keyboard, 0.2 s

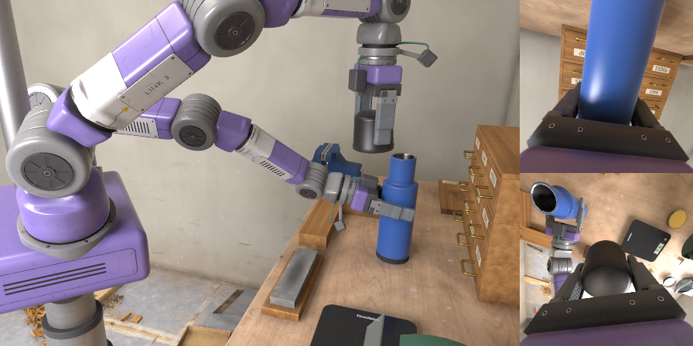R 205 190 757, 0 100 0, 20 0 -98, 73. L 332 395 878, 95 21 -22, 23 0 97, 77. Camera 530, 0 33 94, 100 1 0

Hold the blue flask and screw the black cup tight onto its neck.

R> a24 r13 w7 q16 x10 L> w1 x10
